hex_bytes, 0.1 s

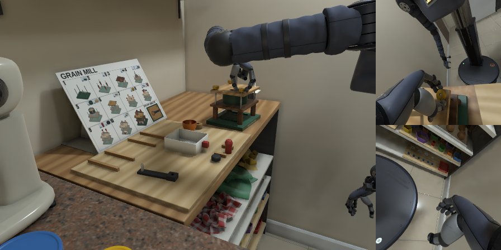R 780 821 1004, 24 93 -28, -61 37 70, 60, tips 15 9 125, 21 84 126, 4 85 125, -12 85 122, -28 87 109. L 208 239 1043, -2 100 0, -100 -2 0, 25, tips 15 -27 124, 24 -67 125, 6 -67 125, -10 -42 56, -22 -42 51. Camera 1308, 0 35 94, 100 1 0

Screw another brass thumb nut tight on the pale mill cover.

8008008008008008005FA8008008008008008008008008008008008008008008008048097F98037FC54BBE2800800800800800800800800800800800800800800800
